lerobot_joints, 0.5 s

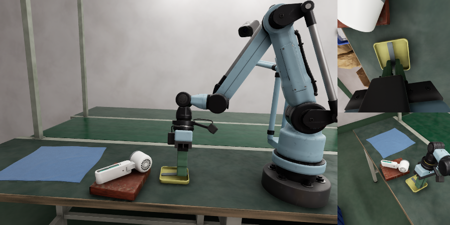R joints 16 22 149 14 94 -15, 309 -33 20, 0 24 -97, 0 -97 -24, 12. Camera 327 515 306, 5 -98 -19, -100 -5 3
{"j1.pos": 15.5, "j2.pos": 21.8, "j3.pos": 149.3, "j4.pos": 13.6, "j5.pos": 93.7, "j6.pos": -14.8, "grip.pos": 13}

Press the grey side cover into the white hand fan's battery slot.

{"j1.pos": 16.7, "j2.pos": 23.5, "j3.pos": 150.6, "j4.pos": 15.3, "j5.pos": 94.6, "j6.pos": -16.3, "grip.pos": 0}
